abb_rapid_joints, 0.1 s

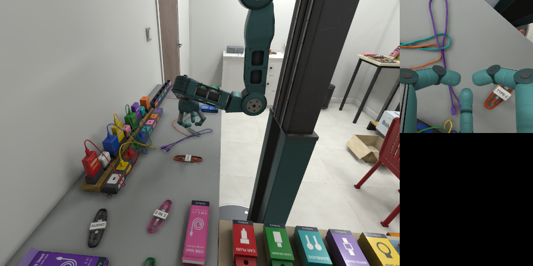R joints 3 -12 119 -50 -104 -114, 266 -113 106, -17 -14 -98, -7 99 -13, 19, tips 0 -18 137, 16 9 137, -15 9 136. Torso joints 836. Base. Camera 210 721 580, 3 -85 -53, -100 -4 1
MoveAbsJ [3.1,-12.5,119.2,-50.0,-103.9,-114.1], vmax, fine, tool0;
g_MoveTo 19.2;
Set_thumb [0.0,-17.7,136.6];
Set_index [15.6,9.0,136.7];
Set_middle [-15.5,8.9,136.3];
Set_torso [836.4];
Set_base [0.0,0.0,0.0];

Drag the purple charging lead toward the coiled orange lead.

MoveAbsJ [19.5,-16.3,129.6,-44.1,-96.4,-123.2], vmax, fine, tool0;
g_MoveTo 19.0;
Set_thumb [0.0,-17.9,136.6];
Set_index [15.0,8.5,136.4];
Set_middle [-15.5,9.4,136.4];
Set_base [-0.1,0.0,0.0];
